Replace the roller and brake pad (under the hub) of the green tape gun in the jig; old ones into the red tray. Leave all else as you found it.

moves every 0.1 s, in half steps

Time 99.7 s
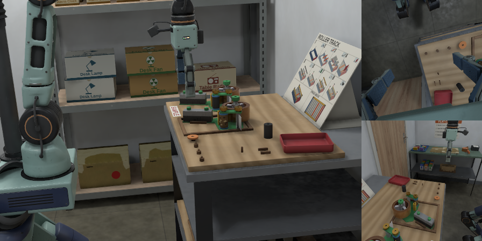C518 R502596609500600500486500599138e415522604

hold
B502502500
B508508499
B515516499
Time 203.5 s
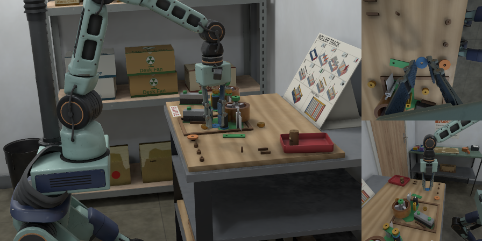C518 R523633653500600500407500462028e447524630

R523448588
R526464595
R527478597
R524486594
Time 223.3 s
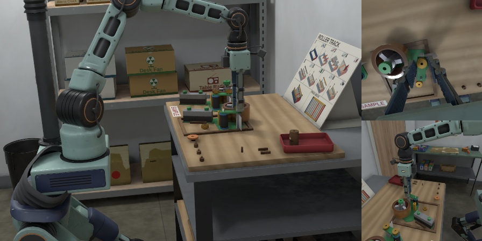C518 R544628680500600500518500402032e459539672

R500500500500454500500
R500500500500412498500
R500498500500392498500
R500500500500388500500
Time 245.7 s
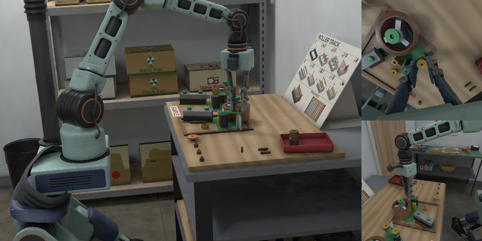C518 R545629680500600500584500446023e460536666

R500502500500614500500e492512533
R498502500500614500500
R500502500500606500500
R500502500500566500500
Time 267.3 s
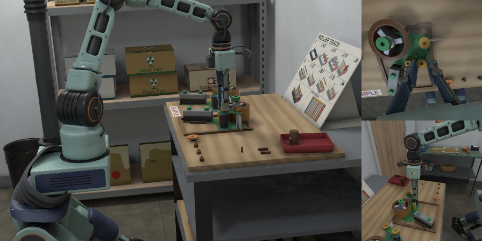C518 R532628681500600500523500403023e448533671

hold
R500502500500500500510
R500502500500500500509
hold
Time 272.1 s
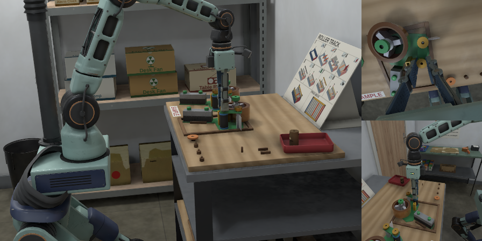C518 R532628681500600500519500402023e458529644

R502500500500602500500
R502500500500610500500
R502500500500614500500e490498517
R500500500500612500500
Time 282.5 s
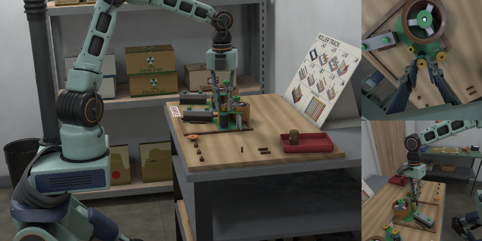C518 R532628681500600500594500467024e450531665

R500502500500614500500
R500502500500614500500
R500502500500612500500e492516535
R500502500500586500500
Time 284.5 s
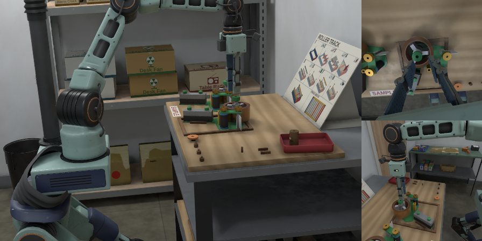C518 R543618699500600499530500405036e456544682

R515516524
hold
R500502500502500498500
hold
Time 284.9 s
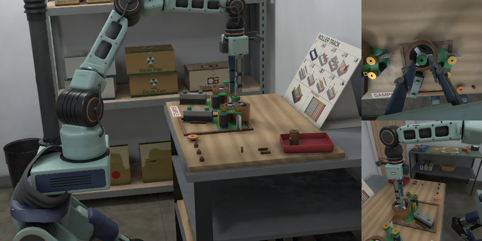C518 R545620701500600500531500405036e459546683

hold
R500502502
R500514502
R500526502
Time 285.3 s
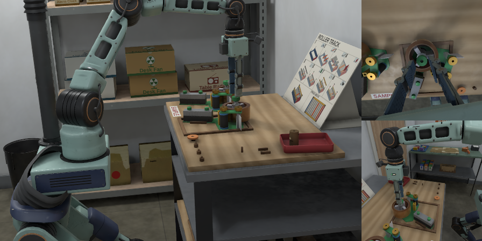C518 R545622701500600500531500405036e458546684

R500528500
R500522500
R500510500
hold
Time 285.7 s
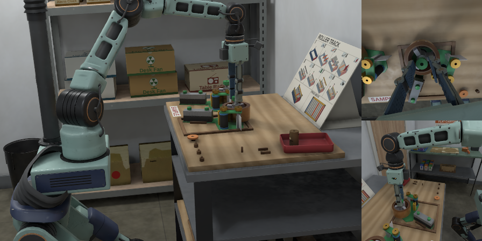C518 R545626701500600500531500405036e459547684

hold
R500500500500500500482
hold
hold
hold
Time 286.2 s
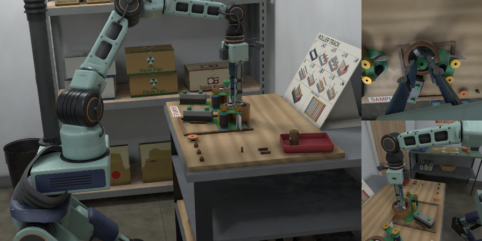C518 R545626701500600500531500405026e459547684

hold
hold
hold
hold
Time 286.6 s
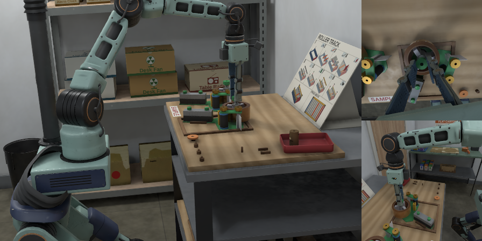C518 R545626701500600500531500405026e459547684

R500500500500454500490
R500500500500406500500
R500500500500390500500
R500500500500388500500
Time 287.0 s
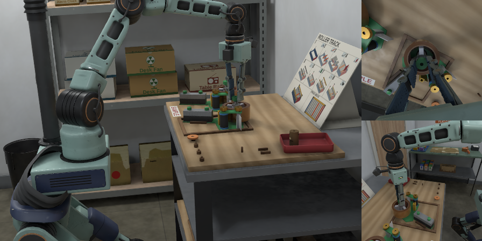C518 R545626701500600500576500435026e460545681

R500500500500388500500
R500500500500390500500
R500498500500388498500e504490481
R498498500500388498500
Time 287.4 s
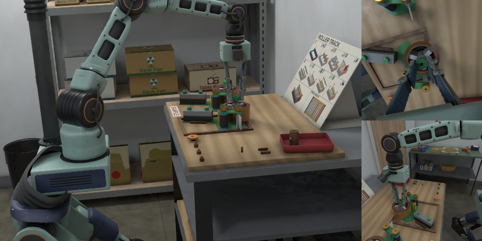C518 R545626701500600500597500522026e462542676

R498500500500388498500
R500500500500388500500
R500500500500388500500
R500498500502390500500
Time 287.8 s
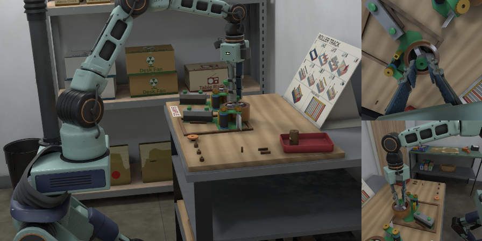C518 R545626701500600500549500587026e463540671

R500498500500388500500
R500498500500388500500
R500498500500388500500
R500498500500386500500e504496485
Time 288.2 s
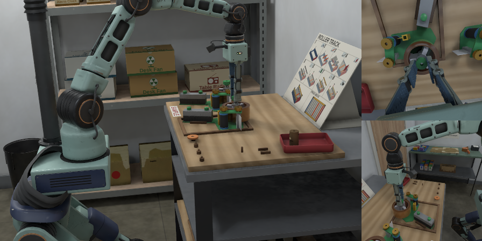C518 R545626701500600500468500595026e466539666

R500498500500388500500
R500498500500388500500
R500498498500388500500
R500498498500390500500
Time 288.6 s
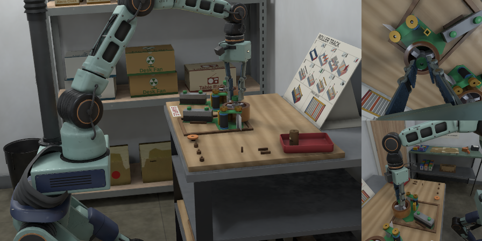C518 R545626701500600500408500539026e467539663

R500498498500388500500
R500498500500386500500
R500498500500388500500
R500498500500388498500
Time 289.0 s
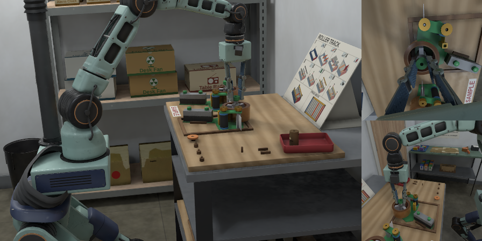C518 R545626701500600500409500458026e470538659

R500498500500390500500
R500498500500388500500
R500498500500390500500e504498487
R500498500500390500500
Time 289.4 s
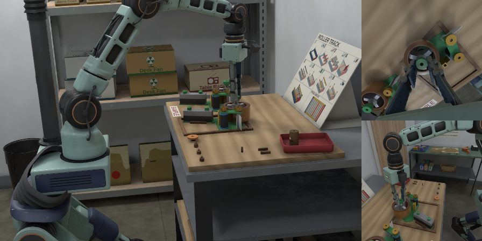C518 R545626701500600500470500405026e472538655

R500500500500388500500
R500498500500394500500
R500498500500420500500
R500498500500448500500
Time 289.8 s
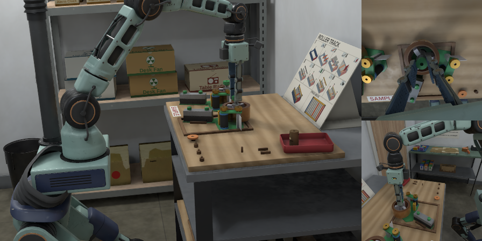C518 R545626701500600500537500407026e474539652

R498500500500462500500
R498502500500464500500e520508467
R498502500500466500500e543522440
R498502500500466500500e555534428
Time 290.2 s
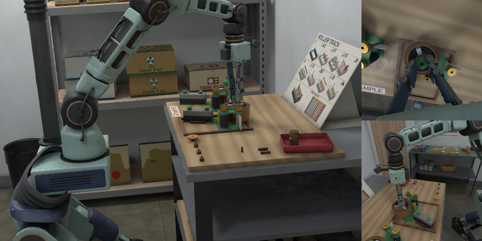C518 R545626701500600500560499420026e479541645

R500500500500476500500e540528449
hold
hold
R500500500500500500510
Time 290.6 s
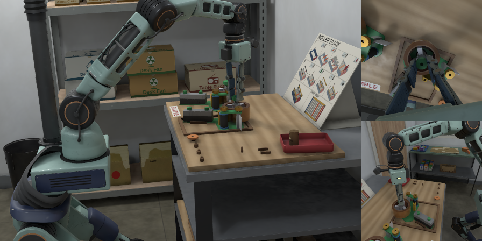C518 R545626701500600500566500425026e484545639

R500500500500500500509
hold
hold
R500500500500502500500
R500500500502534500500
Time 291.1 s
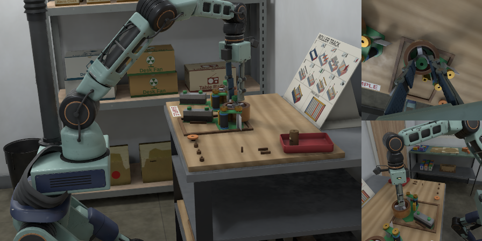C518 R545626701500600500566499425035e484544639

R498500500502578500500
R498498500500604502500
R500498500500608502500
R502500500500612500500
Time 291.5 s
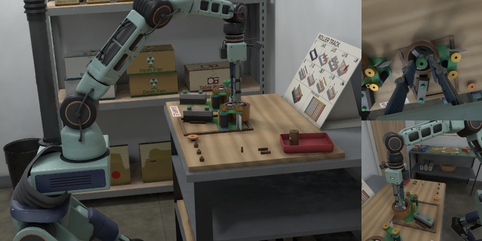C518 R544626701500600500503500400035e481542642

R500500500500612500500
R498500502500612500500
R500500500500612500500
R500500500500610500500
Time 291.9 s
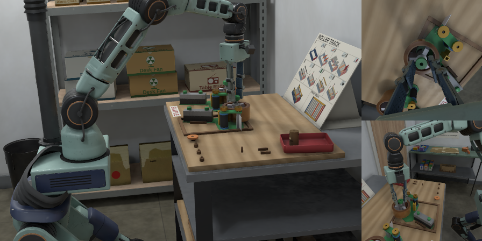C518 R544626701500600500428500431035e477540646

R500500500500610500500
R500500500500612500500
R500500500500612500500
R500498500500612500500
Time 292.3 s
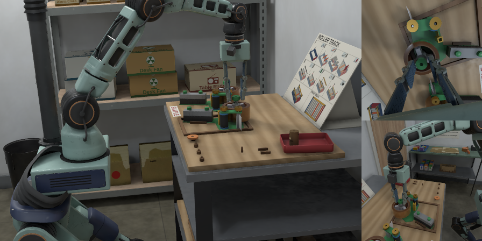C518 R544626701500600500400500506035e475539650

R500498500502612500500
R500500500502612500500
R500502500500612502500
R500500500500610502500
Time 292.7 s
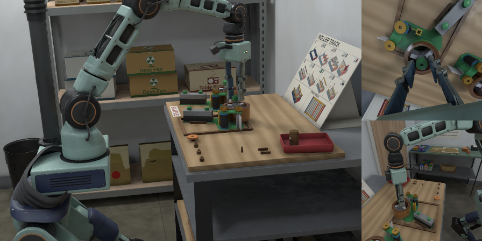C518 R544625701500600500438500578035e472539654

R500500500500614500500
R500500500500610500500
R500500500500612500500
R500500500500612500500
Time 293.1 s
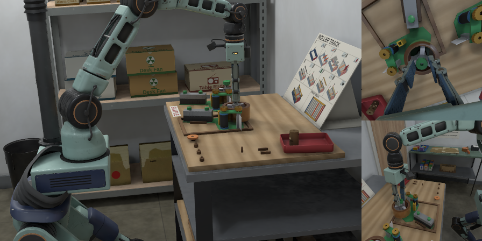C518 R545626701500600500506500600035e470538658

R500500500500612500500
R500500500500612500500
R500500500500610500500
R500500500502612500500
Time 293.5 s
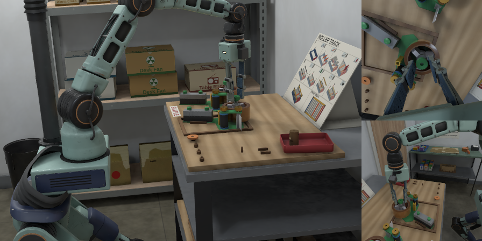C518 R545625701500600500579500562035e468538662

R500500500502610500500
R500500500500610500500
R500500500500612502500
R500500500500610502500
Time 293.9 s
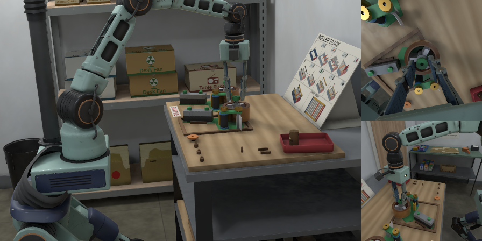C518 R545625701500600500598500482035e466539665

R500500500500608500500
R500500502500576500500
R500500500500532500500
R500500500500506500500
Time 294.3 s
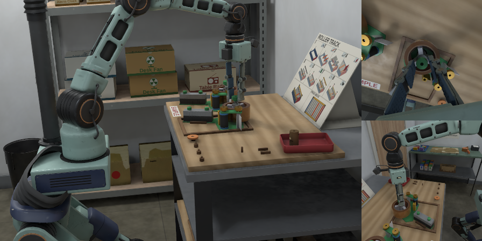C518 R545625701500600500567500426035e465540668

R500500500500500500483
hold
hold
hold
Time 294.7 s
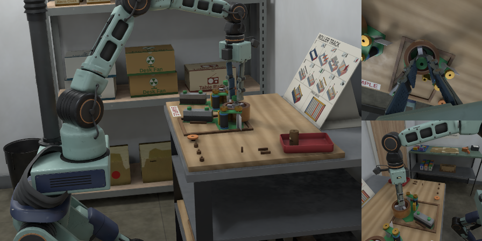C518 R545625701500600500567500426026e465540668

hold
hold
R500500500500498500500
R500500500500466500500
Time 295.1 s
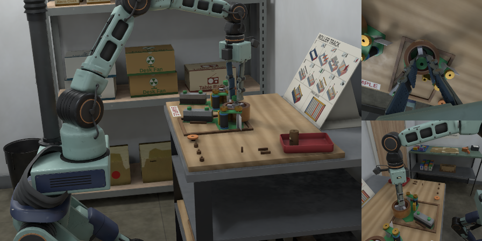C518 R545625701500600500567500426026e465540668

R500500500500422498500
R500500500500398498500
R500500500500390498500
R500500500500388498500
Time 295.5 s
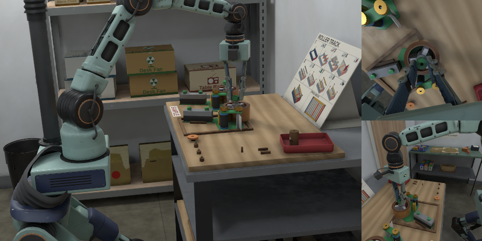C518 R545625701500600500599500486026e466539665

R500500500500388498500
R500500500500388498500
R498500500500390498500
R498500500500390498500
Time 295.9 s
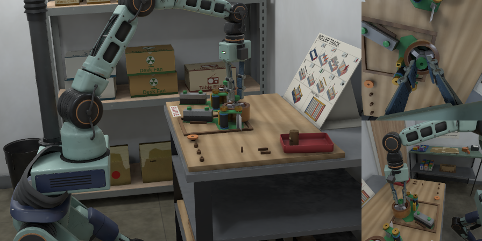C518 R545625701500600500577500564026e468538661

R498500500500388500500
R498500500500388500500
R498500500500390500500
R500500500500388500500
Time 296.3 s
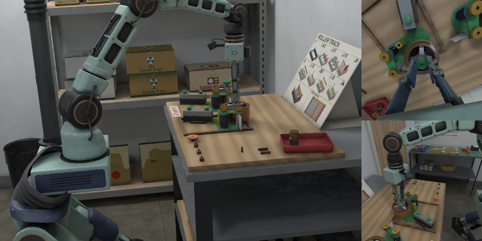C518 R545625701500600500504500600026e470538657

R500500500500388500500
R500500500500388500500
R500500500500390500500
R500500498500390498500
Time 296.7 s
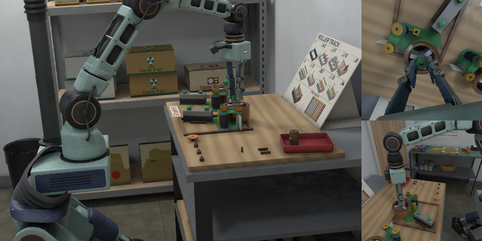C518 R545625702500600500429500570026e473539653

R500500498500388498500
R500500498498390498500
R500500500498388498500
R500500500498390498500
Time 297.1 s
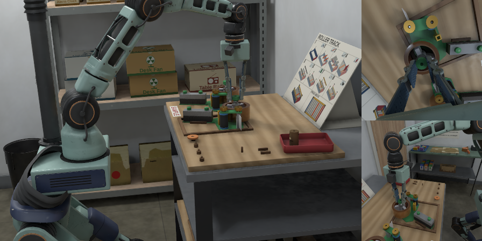C518 R544625701500600500400500494026e475539650

R500500500500388498500
R500500498500390500500
R500500498500388500500
R500500498500388500500
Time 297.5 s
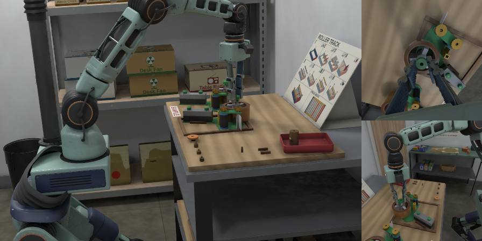C518 R544625701500600500438500422026e478541646

R500500500500390500500e517508476
R500500500500390498500
R500502500500388500500
R500502500500388500500
